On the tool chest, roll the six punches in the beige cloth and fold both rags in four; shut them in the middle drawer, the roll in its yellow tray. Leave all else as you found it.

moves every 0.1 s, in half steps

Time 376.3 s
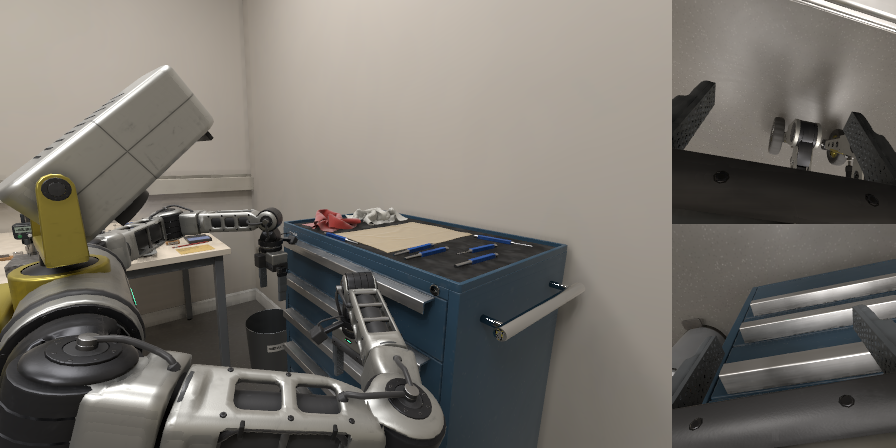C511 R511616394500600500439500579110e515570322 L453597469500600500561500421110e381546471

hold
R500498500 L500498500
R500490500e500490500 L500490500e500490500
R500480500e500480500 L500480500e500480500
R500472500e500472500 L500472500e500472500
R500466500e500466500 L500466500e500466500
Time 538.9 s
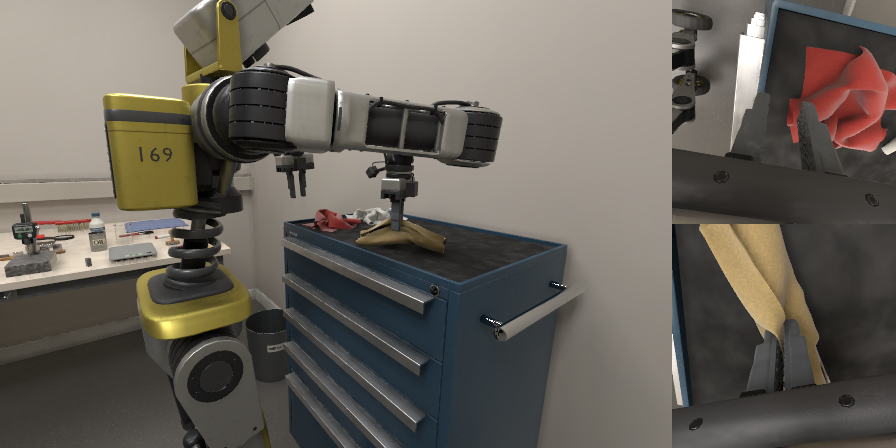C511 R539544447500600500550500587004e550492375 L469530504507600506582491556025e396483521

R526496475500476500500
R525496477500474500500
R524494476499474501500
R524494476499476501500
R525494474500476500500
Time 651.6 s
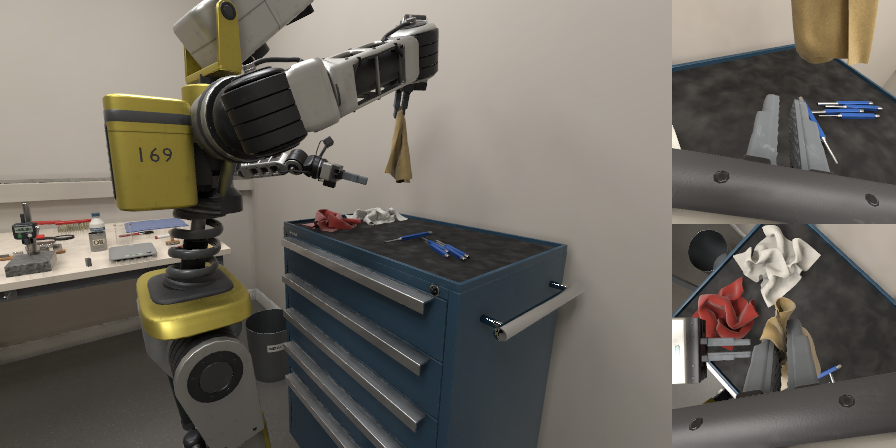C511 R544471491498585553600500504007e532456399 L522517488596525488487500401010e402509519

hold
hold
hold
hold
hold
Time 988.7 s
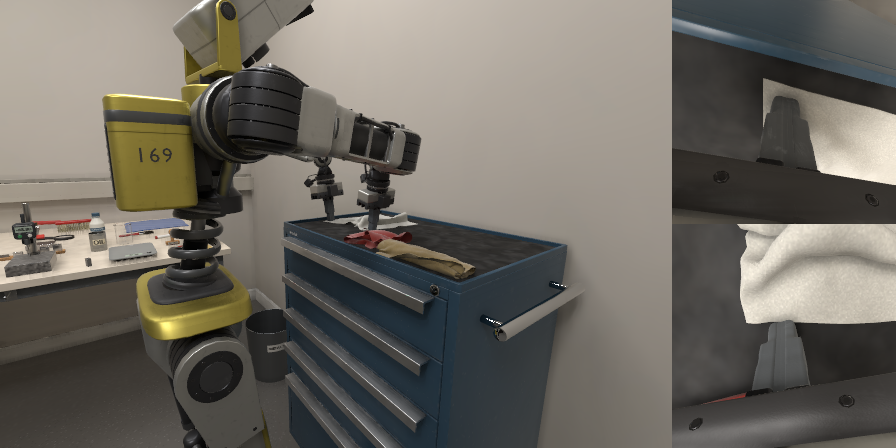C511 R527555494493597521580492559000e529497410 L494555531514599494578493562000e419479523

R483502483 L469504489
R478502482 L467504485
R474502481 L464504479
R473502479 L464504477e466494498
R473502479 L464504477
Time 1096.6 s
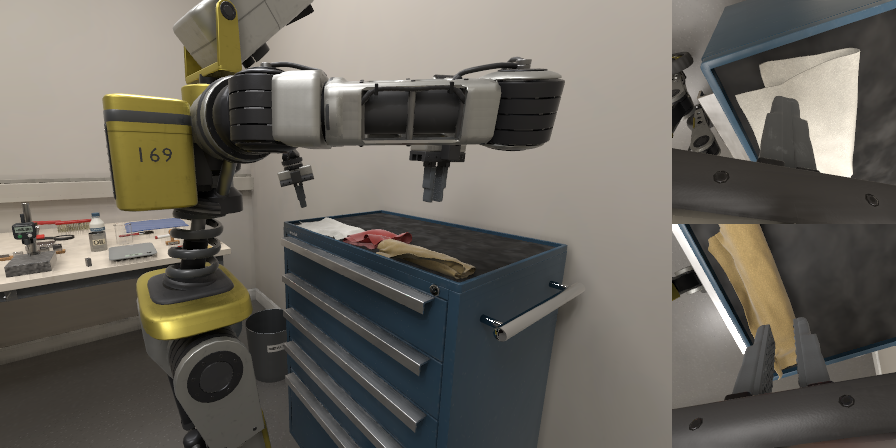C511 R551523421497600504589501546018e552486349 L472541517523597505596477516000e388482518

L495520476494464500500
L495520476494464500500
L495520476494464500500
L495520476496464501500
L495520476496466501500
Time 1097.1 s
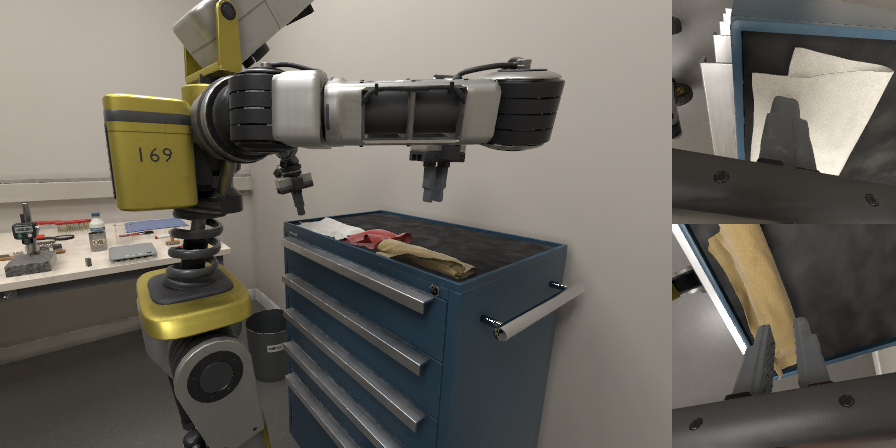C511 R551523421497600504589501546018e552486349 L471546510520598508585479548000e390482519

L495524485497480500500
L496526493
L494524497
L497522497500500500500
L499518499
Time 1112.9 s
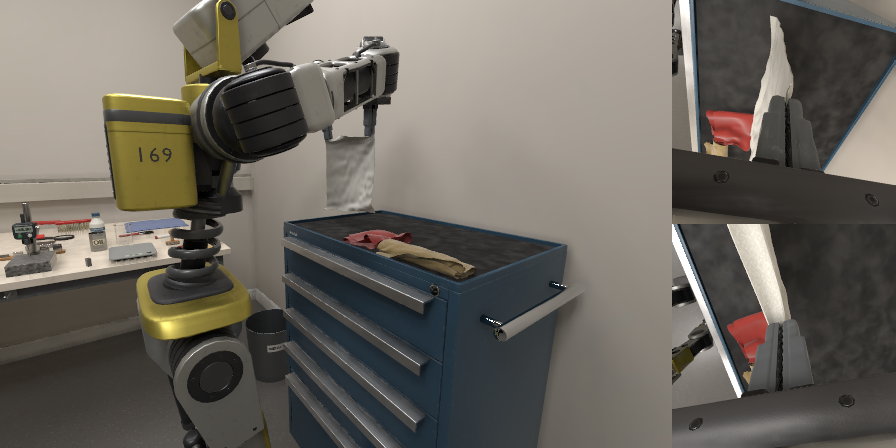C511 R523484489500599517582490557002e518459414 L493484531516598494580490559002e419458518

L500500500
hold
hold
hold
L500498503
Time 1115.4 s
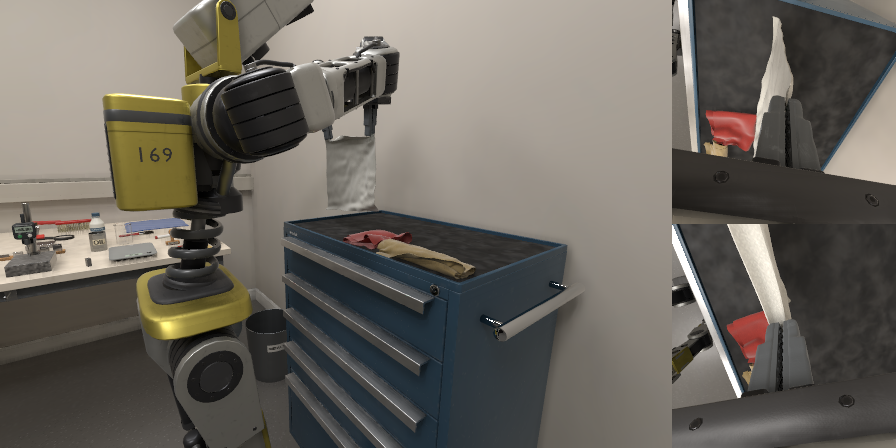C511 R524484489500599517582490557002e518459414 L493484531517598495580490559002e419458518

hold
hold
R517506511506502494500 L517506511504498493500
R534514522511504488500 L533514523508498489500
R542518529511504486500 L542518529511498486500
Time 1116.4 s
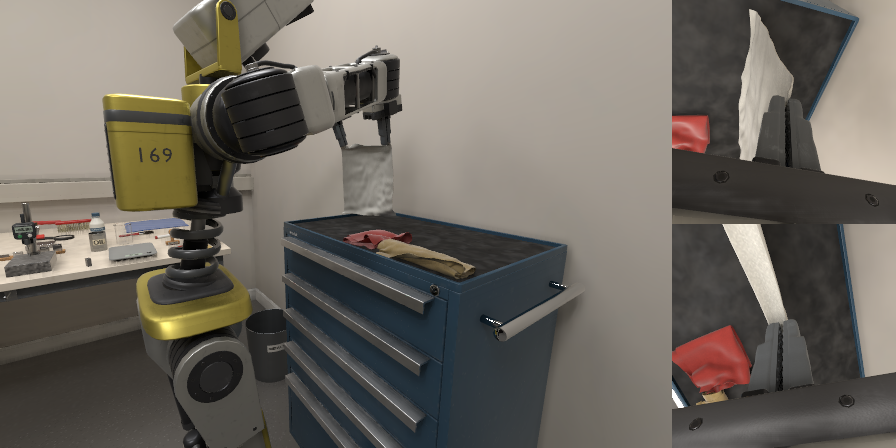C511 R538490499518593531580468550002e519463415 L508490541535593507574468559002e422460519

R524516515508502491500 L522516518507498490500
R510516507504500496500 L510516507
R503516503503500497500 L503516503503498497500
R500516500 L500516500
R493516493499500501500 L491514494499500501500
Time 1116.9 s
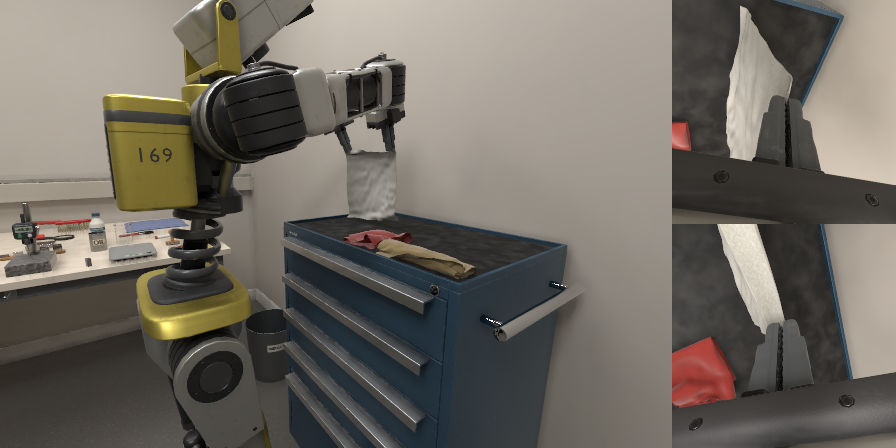C511 R541494501523591535578461548002e522466414 L511494544540591511571462559002e422463520

R483512486496500504500 L483514486496502504500
R476510482494500506500 L476512482496502504500
R476510482496498507500 L476510482497502506500
R477512481496498507500 L476510482496500507500
R478512482494500506500 L478512482496500507500
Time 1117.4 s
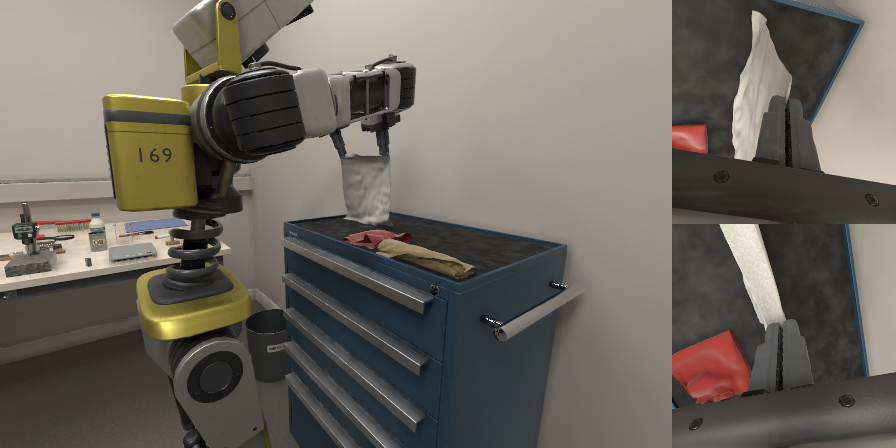C511 R536497497518593532580467551002e526467410 L505497539535593507574467559002e417464520

R477512483494500506500 L478512482494502506500
R476512482494498506500 L476512482494502506500
R478512482496498507500 L476510482496500507500
R478512482497498506500 L478510482496500507500
R477514481497500506500 L477514483496502504500
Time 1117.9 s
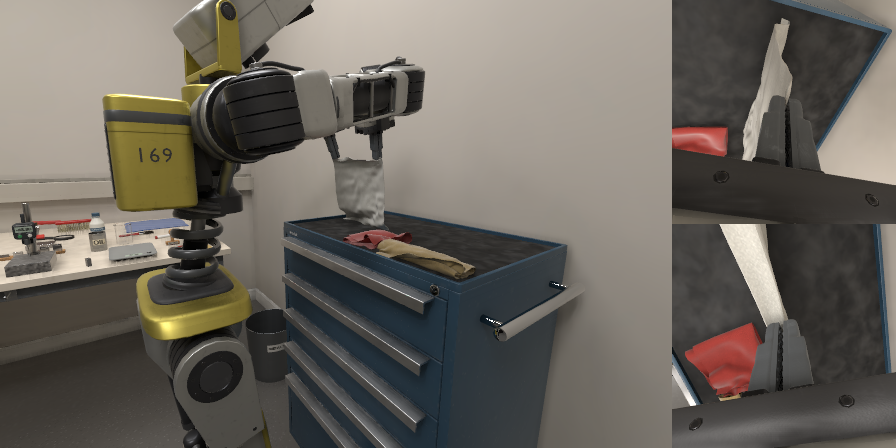C511 R530500492513595528581473553002e530469408 L499500534530595503576474560002e413465521

R476516482496500504500 L476518482496502504500
R476516482496498504500 L474518481
R476518482 L476518482499500504500
R477518481497500503500 L477516481497500506500
R474518481496500504500 L476518479496502504500
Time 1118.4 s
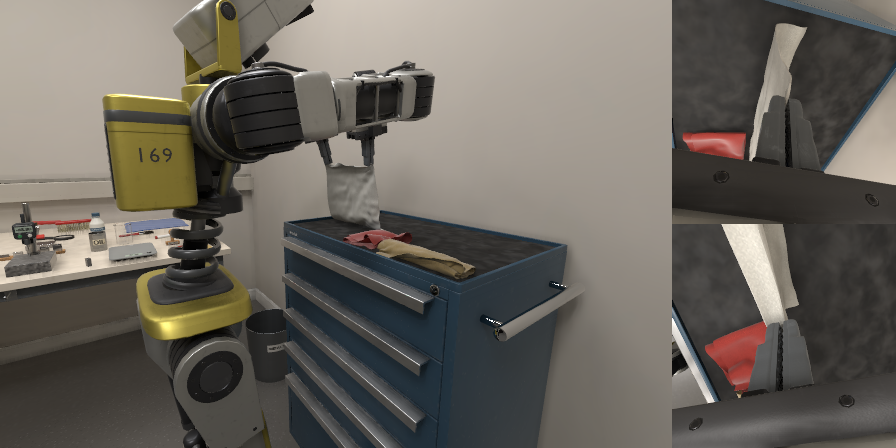C511 R523505487510596526581478554002e533472405 L492505529527596501577478560002e408468521

R473522479497500506500 L473522479496502504500
R470528476497500506500 L468526478
R468530475 L468530475499500504500
R468530475497498503500e511522491 L468530475496500504500
R468530475496498504500e508522494 L468530475496500504500
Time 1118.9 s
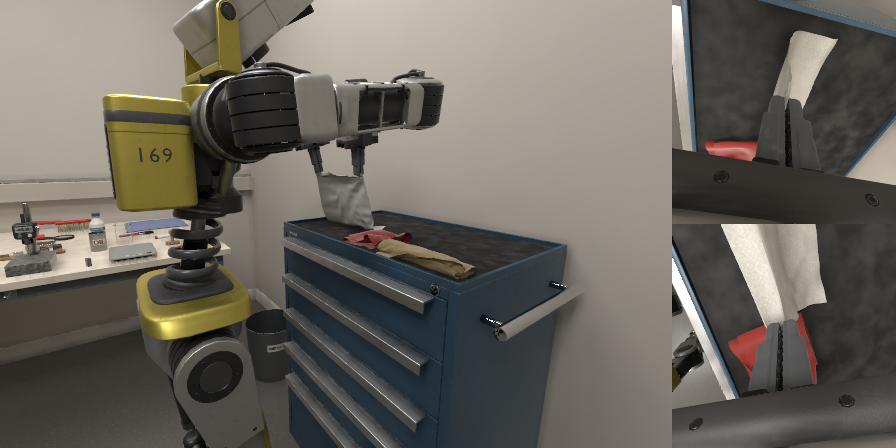C511 R515512481506597524582482555002e536476402 L484512523524597498578482560002e401472521

R468530475496500504500e508522494 L467530477496502504500e472510495
R468530475496500504500 L467530477
R468530475 L468528475499500504500
R468528478497498503500 L470528476497500506500
R471526478496498504500 L471526478
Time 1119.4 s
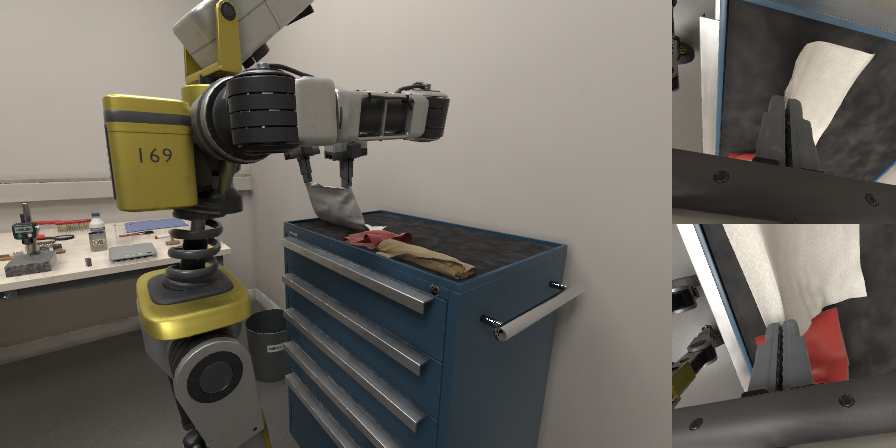C511 R506520474503598521582486556002e538482401 L476520517520598495579487560002e393476520

R471524478497500506500 L471524478496500504500
R471524478497500506500 L471524478496502504500
R471524478 L471524478496502504500
R471524478497498503500 L471524478
R471524478496498504500 L471524478499500504500
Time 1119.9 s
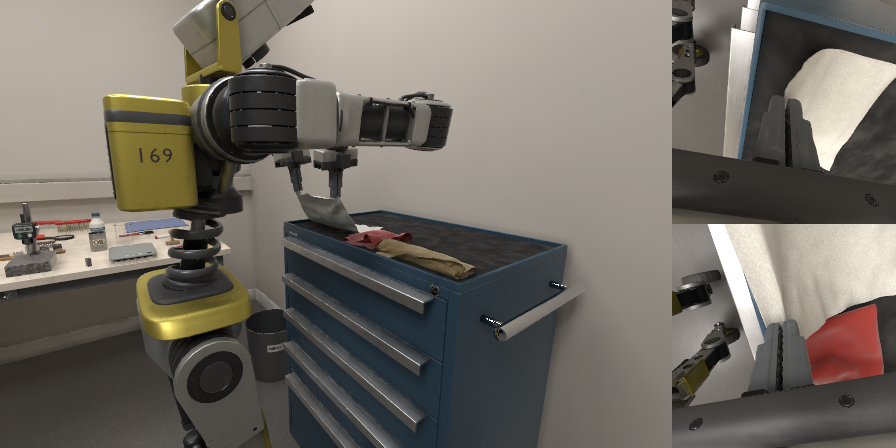C511 R498527468499598519582490557002e539486399 L468527510517598492580491559002e387480518

R473522479 L473524479497500506500
R484514488 L484514488
R496506496499500501500 L496504496
L500500500
R500500500
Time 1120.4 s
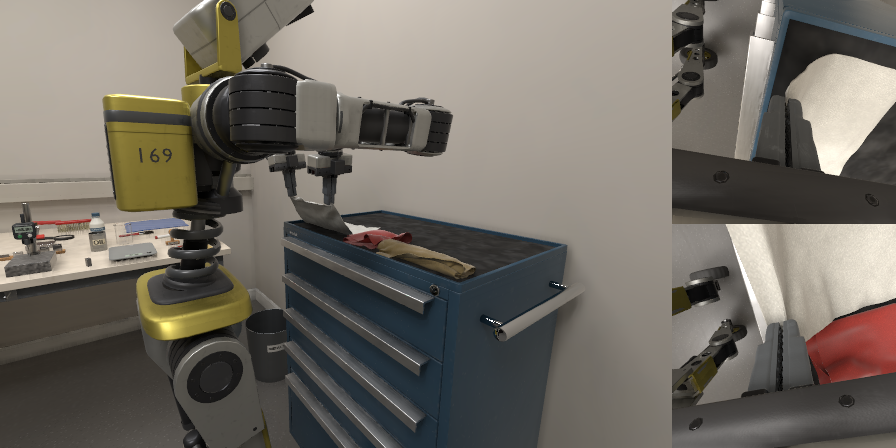C511 R495530465497599517582493557002e539488399 L464530508515599491580493559002e384482517

hold
R501498501 L501498501
R513494507503500506500 L513496510497502503500
R526490514504500513500 L526492517494504506500
R533490518503502514500 L531488519492504506500
R531490516503500514500 L530488521493504504500
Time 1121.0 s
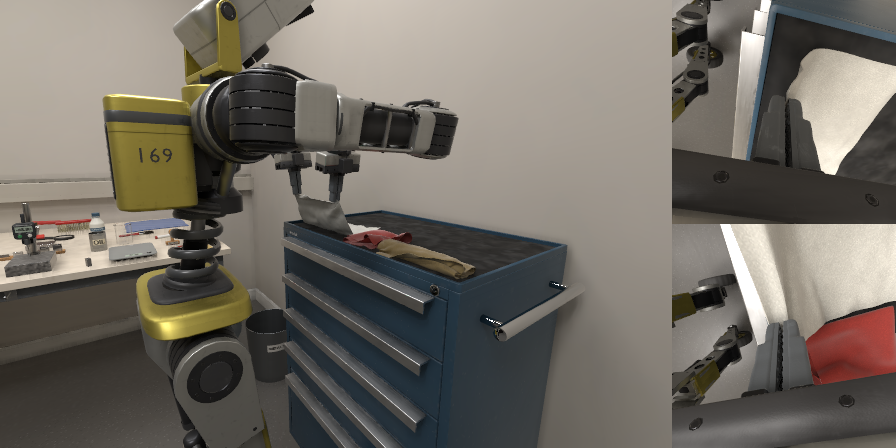C511 R499529468490598519582498556002e541489397 L469528510511599487582498558002e390479519

R530494518502500510500 L530496524494502506500e543478511
R531500519500500506500 L532502525496502507500
R532504522497498503500 L532502525497502506500
R532504522497498503500 L530504524497502506500
R532502522497500503500 L532502525496500507500
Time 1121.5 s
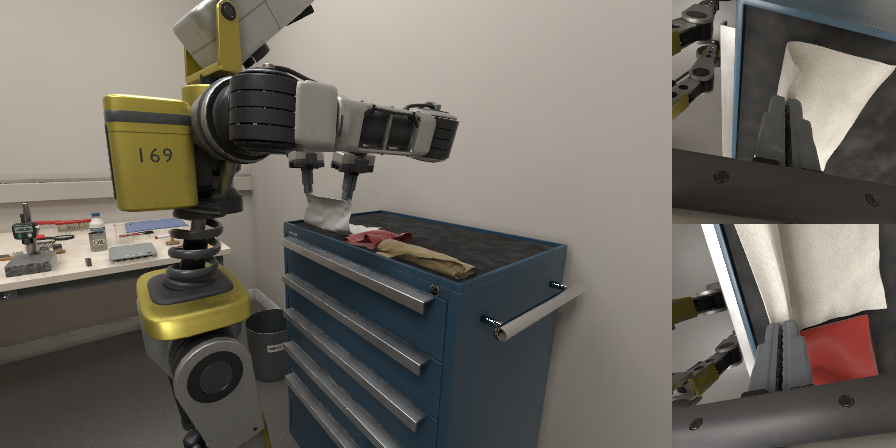C511 R508528473483597518582503557002e541490397 L477528517505598482583505556002e402475522

R533504521497500503500 L532504525496500507500
R531510519497498503500 L530510524497502506500
R531516519 L529518525497502506500
R531520519497500503500 L529520525497502506500
R531520519499500504500 L530520524497500506500
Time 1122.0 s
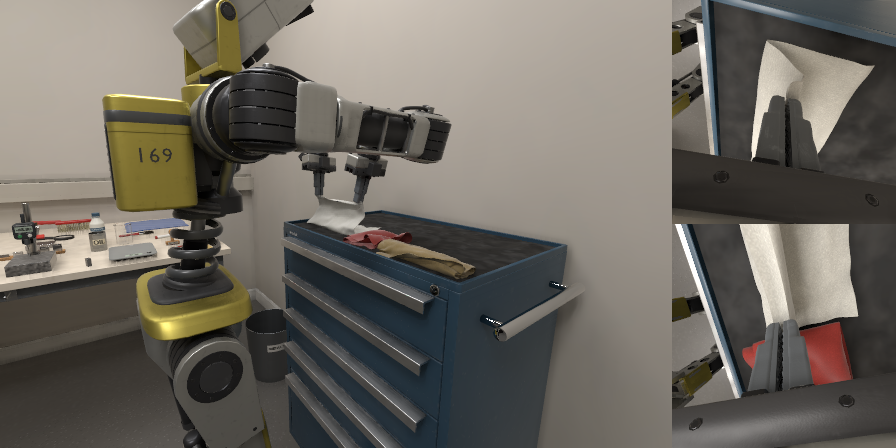C511 R516531479480597516581507558002e538491400 L486532523499598478583513554002e415474523

R531520519497500503500 L530520524497500506500
R530520521497498503500 L527520524496502507500
R524522518 L524522521497502506500
R521526515499500501500 L522524518497500506500
R521526512499500501500 L519526515497500506500
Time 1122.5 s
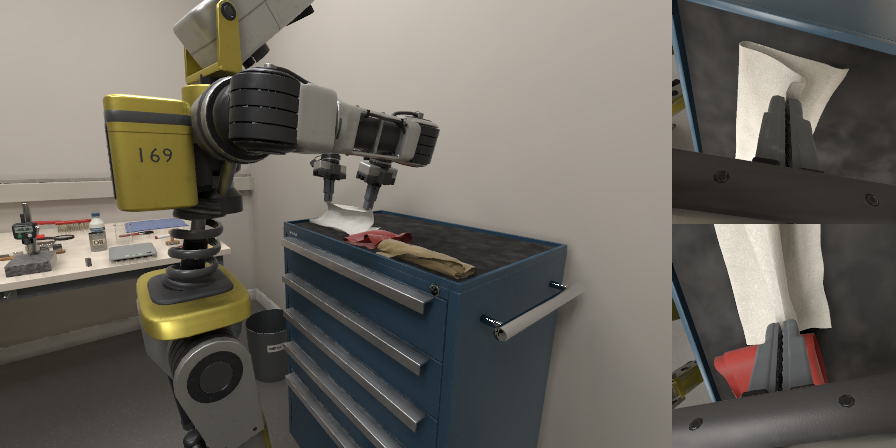C511 R523537484477596514580511559002e535493405 L493537529494596474582520553002e428476522

R519526512497500503500 L517526517499502504500e539506494
R519526512 L519526518499502504500
R519526512499500501500 L519524515499500504500
R516524510 L514524511497500503500
R513522507 L510522510
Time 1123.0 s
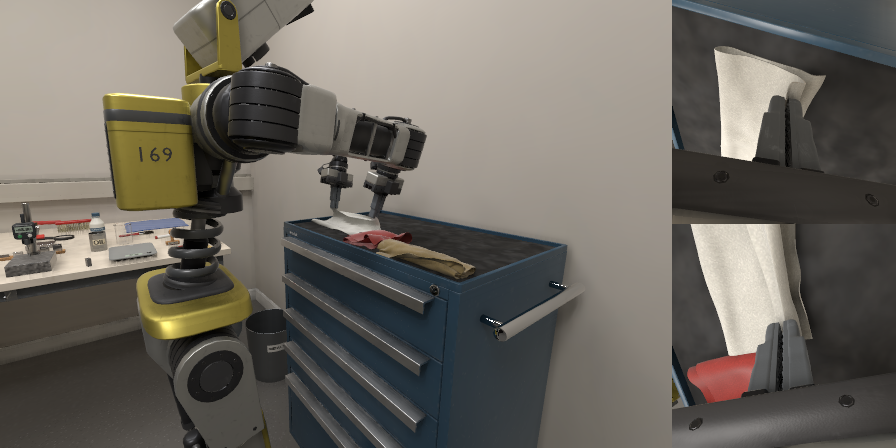C511 R528544488474596513580514559002e530494410 L498544533490595472582524552002e438480520

R511522505499500499500 L509522508
R509520506 L507520507
R506512503 L506512506
R503504500 L500504503
L499500501
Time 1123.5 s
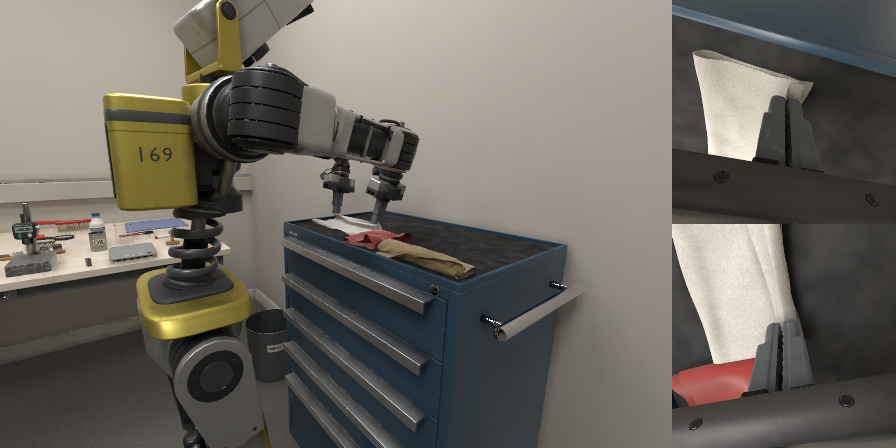C511 R530548489475596512580514559002e528495412 L499548534490595471582524552002e441482519

hold
R500498497 L497496500
R490484490500500497500 L489484495504500499500
R479470485501500496500 L479470485506498494500
R473464479501502496500 L473462479506498491500
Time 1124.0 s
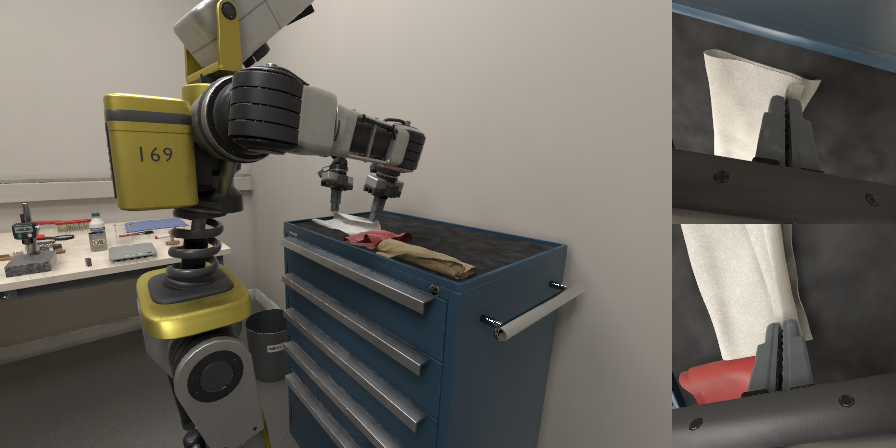C511 R527545487476596513580512559002e531495409 L497545532492596474582521553002e436480521

R471462478503502497500 L473462479506498491500
R474462478503502497500 L474462481506498494500
R471464478501500496500 L474464481506498494500
R466470475501500496500 L468468478506498491500
R460478472503502494500 L464474474507498490500
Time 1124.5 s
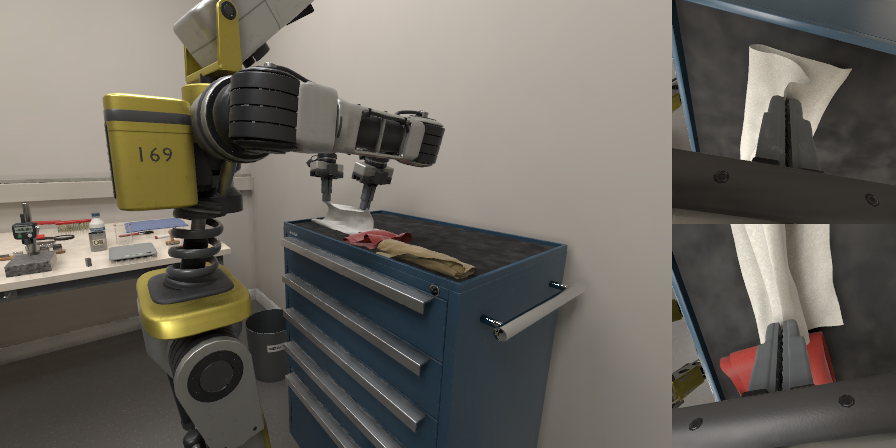C511 R519536482480597516581507558002e537492402 L490536527500598479583512555002e420475523

R460482470504502496500 L463476470507498490500
R458482468504502496500 L463476470507498490500
R457482470503502494500 L463478472506498491500
R458486471503502494500 L463480472506498491500
R458496471503502494500 L464488471506498491500
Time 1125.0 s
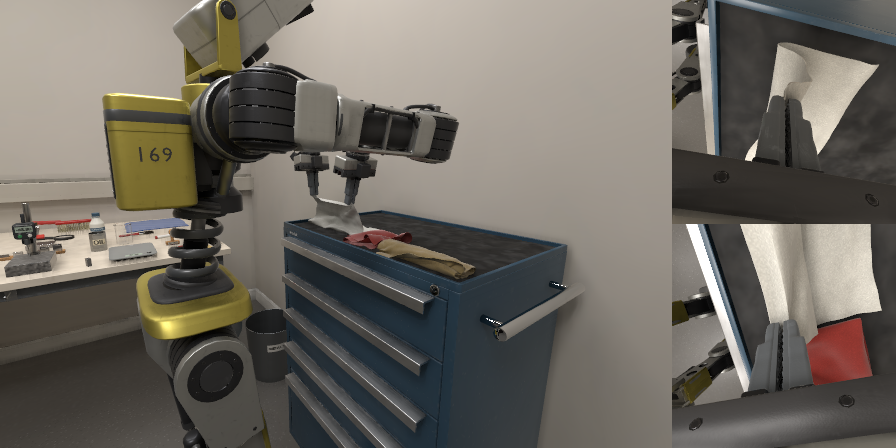C511 R508531474486597520583500556002e541491396 L480530519509598485582501557002e403476522

R460508472503502494500 L466496472506500494500
R460514472503500494500 L466502472504500496500
R466514475503500497500 L470504476501500496500
R490508493500500500500 L491504494499500501500e491496497
R516504512496498504500 L514502511496500507500
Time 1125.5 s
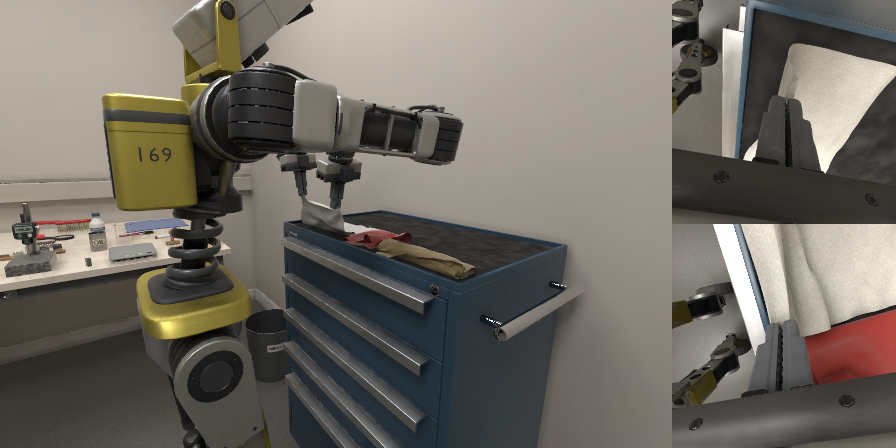C511 R499534468490597523583496556002e542492394 L472530513513598487582496557002e393478520

R530502521494498509500 L527502521494502509500
R530500521494498509500 L527504521494502509500
R529500519496498507500 L526502519494502509500
R530502521496498507500 L524502521494502509500
R532508522496498504500 L529510522494502509500
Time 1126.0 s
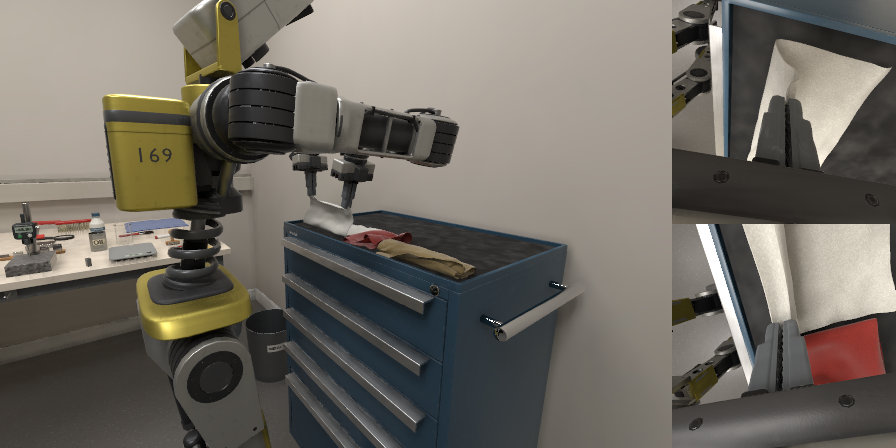C511 R507534473482597518582505557002e541492396 L480531519504598482583507556002e405475522

R536512523497498503500 L532516525496502507500
R536514523497500503500 L532520525496502507500
R536514523497500503500 L532520525496502507500
R536514523497498503500 L532520525496500507500
R533516523497498503500 L530520526496500507500
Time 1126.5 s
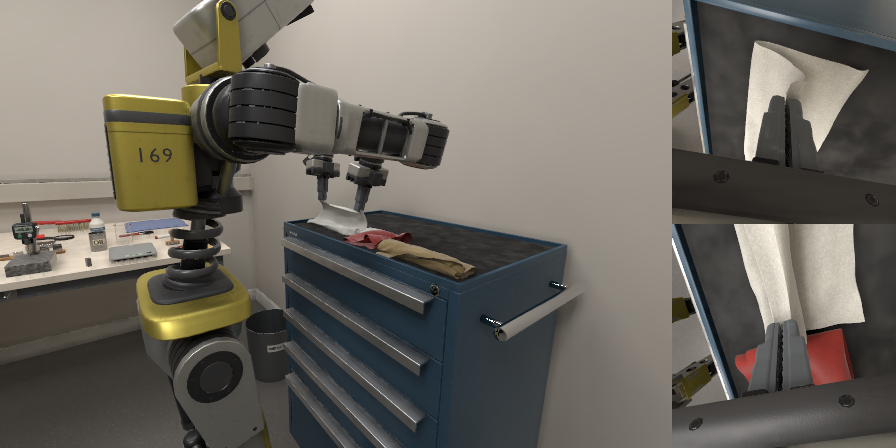C511 R517538480478597514581509558002e538493401 L488536525497597477583515554002e420475523

R533522523497500503500 L530526526496502507500
R532528522497500503500 L530534524496502507500
R532532522 L529538522496502507500
R530532521499500501500 L526534522497502506500
R521526515499500501500 L519528518499500504500
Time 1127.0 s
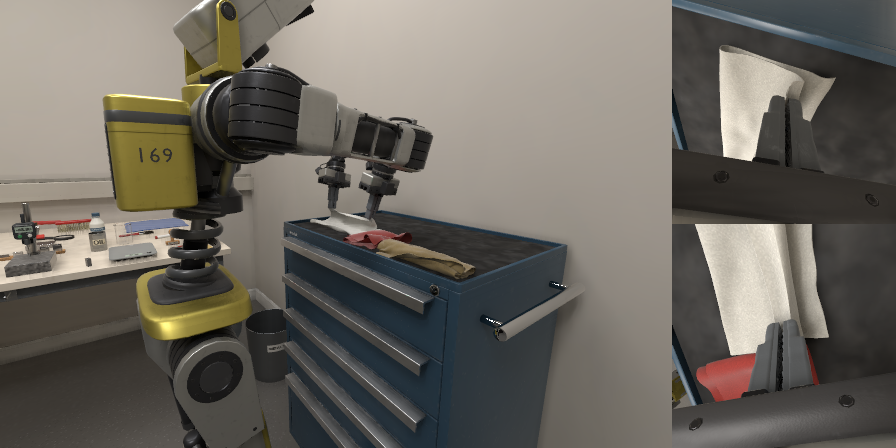C511 R525545486475596512580513558002e532495407 L496544532490596472582523552002e435480521

R514518508 L512520511
R510514504 L507516507
R510514504 L507516507e515502495
R511516505500500500500 L507518507
R510516504 L507516507
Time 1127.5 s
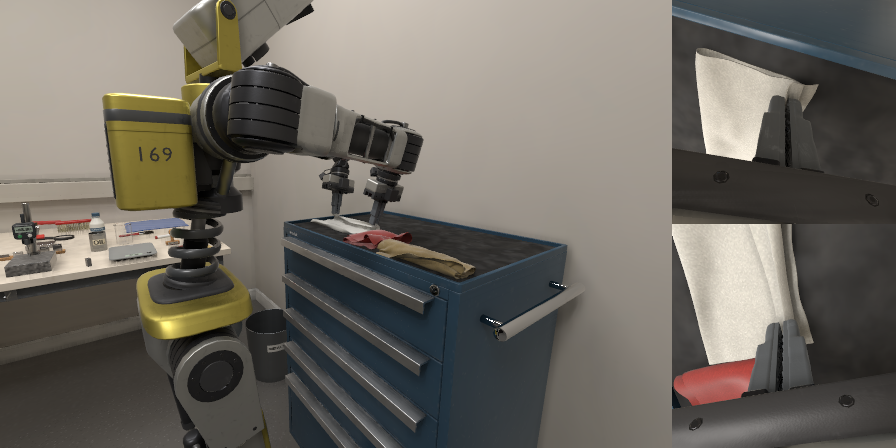C511 R528549488475596512580513559002e529496410 L499549534490595472582524552002e441482519

L503510506
R503502500 L500502503
hold
hold
R504504501501500496514 L503504503503500497514
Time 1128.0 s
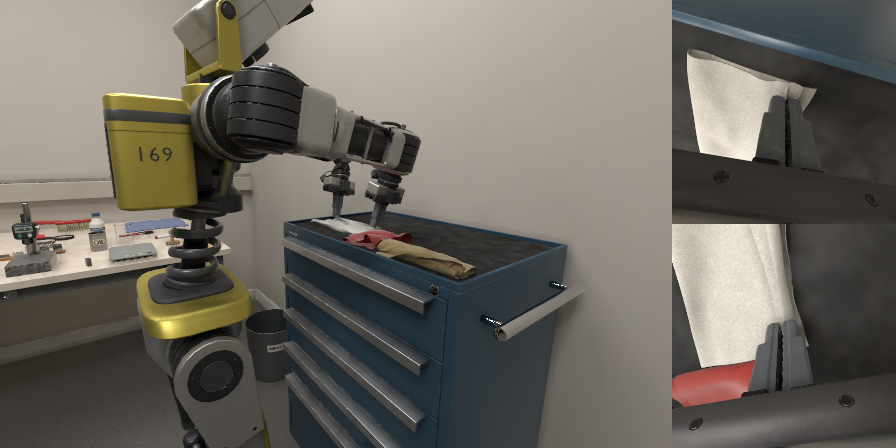C511 R529551488475596513580513559003e528497411 L500551534490595472582524552002e442483519

R507508504504502493500 L504506504506500494500
R507508504504502493500 L504506504504498493500
R507506507504502493500 L507504504506498491500
R509502508506502491500 L510502507506498491500
R510500510506504491500 L511500508504500493500
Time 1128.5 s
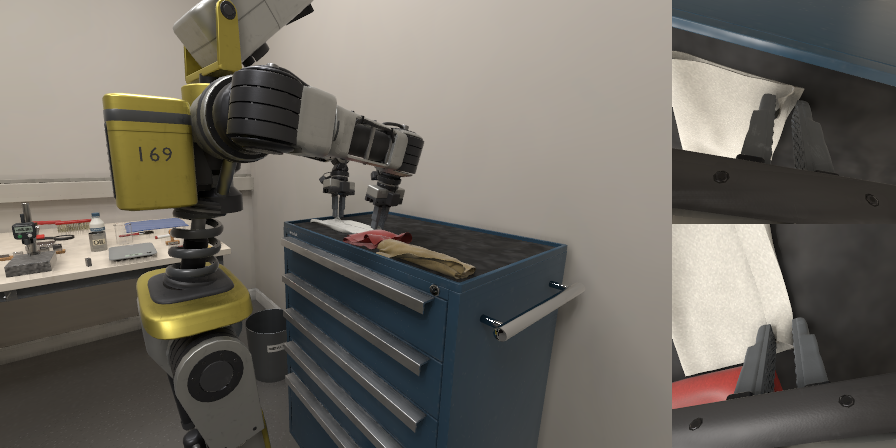C511 R531552490483597517582504558016e530497409 L502552536497597477583515554016e439483520

R513500510507504493500 L513500510506498494500
R513500510507502493500 L513500510507498493500
R511500508507502490500 L513500510506498491500
R511496508506502491500 L510498510506498491500
R511486505504502493500 L509488508504498493500
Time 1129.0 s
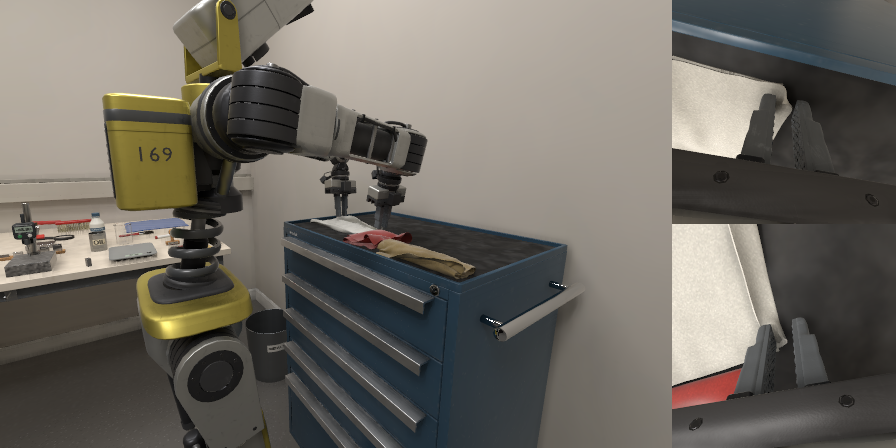C511 R535552492490597523583495556016e531497408 L505552538504598482582507556016e438483520

R509474503503502494500 L507474504504498493500
R506468500503502497500 L506468503506500491500
R508466494503500497500 L503468503507502493500
R514464469500498497500 L497478500506514494500
R517462442494496497500 L490488493506528497500
